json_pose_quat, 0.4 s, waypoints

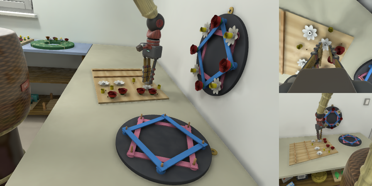R 721 172 845, 0 0 -100, 52 -86 1, 22. Base. Camera 513 -656 1161, 18 89 -42, 98 -15 10
{"arm": {"position": [0.721, 0.172, 0.845], "rotation": [0.003, 0.964, 0.268, 0.001], "gripper": 0.022}, "base": [0.000, 0.000, 0.000]}

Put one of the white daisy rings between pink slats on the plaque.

{"arm": {"position": [0.721, 0.175, 0.827]}}
